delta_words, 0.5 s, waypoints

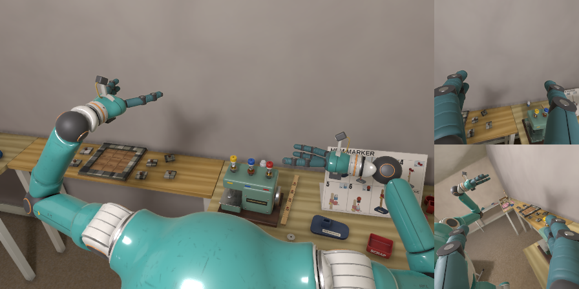R 193 577 734, -92 7 39, 39 40 83, 126, tips 0 -75 146, 12 74 147, -12 74 147. L -248 418 854, 43 7 90, 90 2 -44, 126, tips 0 75 145, 12 -74 147, -12 -74 147. Base. Camera 985, -2 59 81, 100 4 0

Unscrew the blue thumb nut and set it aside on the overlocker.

R right 1 L right 1 B544562516
